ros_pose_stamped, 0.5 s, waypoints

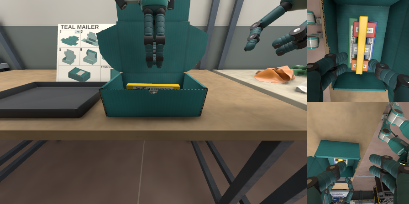R 443 -243 970, -13 56 -82, -98 -22 0, 40, tips 0 -29 146, 12 28 146, -12 28 147. L 479 -3 935, 1 -1 -100, 100 0 1, 36, tips 0 27 145, 12 -26 146, -12 -26 146. Base. Head 0 28. Camera 190 0 963, 88 0 -47, 0 -100 0
right_pose: {position: {x: 0.4431, y: -0.2432, z: 0.9704}, orientation: {x: -0.743, y: 0.597, z: 0.236, w: 0.189}}
right_gripper: {position: 0.0400}
right_thumb: {thumb_x: 0.0000, thumb_y: -0.0291, thumb_z: 0.1456}
right_index: {index_x: 0.0115, index_y: 0.0279, index_z: 0.1462}
right_middle: {middle_x: -0.0115, middle_y: 0.0279, middle_z: 0.1465}
left_pose: {position: {x: 0.4795, y: -0.0028, z: 0.9349}, orientation: {x: 0.708, y: 0.706, z: 0.000, w: 0.007}}
left_gripper: {position: 0.0358}
left_thumb: {thumb_x: 0.0000, thumb_y: 0.0271, thumb_z: 0.1452}
left_index: {index_x: 0.0115, index_y: -0.0257, index_z: 0.1464}
left_middle: {middle_x: -0.0115, middle_y: -0.0260, middle_z: 0.1464}
base: {forward: 0.0000, left: 0.0000, turn_left: 0.000}
head: {pan: 0.000, tilt: 0.490}

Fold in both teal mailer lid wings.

right_pose: {position: {x: 0.4432, y: -0.2432, z: 0.9704}, orientation: {x: -0.743, y: 0.597, z: 0.236, w: 0.189}}
right_gripper: {position: 0.0404}
right_thumb: {thumb_x: 0.0000, thumb_y: -0.0297, thumb_z: 0.1453}
right_index: {index_x: 0.0115, index_y: 0.0280, index_z: 0.1461}
right_middle: {middle_x: -0.0115, middle_y: 0.0289, middle_z: 0.1463}
left_pose: {position: {x: 0.4789, y: -0.0027, z: 0.9392}, orientation: {x: 0.708, y: 0.706, z: -0.001, w: 0.006}}
left_gripper: {position: 0.0394}
left_thumb: {thumb_x: 0.0000, thumb_y: 0.0290, thumb_z: 0.1455}
left_index: {index_x: 0.0115, index_y: -0.0276, index_z: 0.1465}
left_middle: {middle_x: -0.0115, middle_y: -0.0279, middle_z: 0.1466}
base: {forward: -0.0048, left: 0.0000, turn_left: 0.000}
